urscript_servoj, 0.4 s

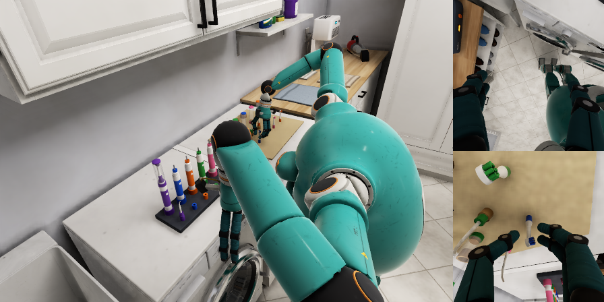R joints 61 118 -75 116 -65 48 43, 341 -471 62, 17 19 -97, -79 61 -2, 29, tips 0 -24 146, 12 23 147, -12 22 147. L joints 70 112 -20 136 -49 100 -34, 246 312 277, 0 1 -100, 0 -100 -1, 126, tips 0 75 145, 12 -74 147, -12 -74 147. Torso joints 465. Base. Camera 120 717 772, 27 -79 -55, -96 -27 -7
servoj([1.0626, 2.0564, -1.3056, 2.0211, -1.1378, 0.8336, 0.7482]) # right
rq_move(196) # right
set_thumb([0.000, -0.024, 0.146]) # right
set_index([0.012, 0.023, 0.147]) # right
set_middle([-0.012, 0.022, 0.147]) # right
servoj([1.2149, 1.9540, -0.3470, 2.3704, -0.8632, 1.7436, -0.5970]) # left
rq_move(0) # left
set_thumb([0.000, 0.075, 0.145]) # left
set_index([0.012, -0.074, 0.147]) # left
set_middle([-0.012, -0.074, 0.147]) # left
set_torso([0.465])
set_base([0.000, 0.000, 0.0000])

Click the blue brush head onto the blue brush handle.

servoj([1.0341, 2.0255, -1.3232, 2.0130, -1.1669, 0.7872, 0.7567]) # right
set_index([0.012, 0.022, 0.147]) # right
set_middle([-0.012, 0.023, 0.147]) # right
set_base([0.000, 0.000, 0.0001])
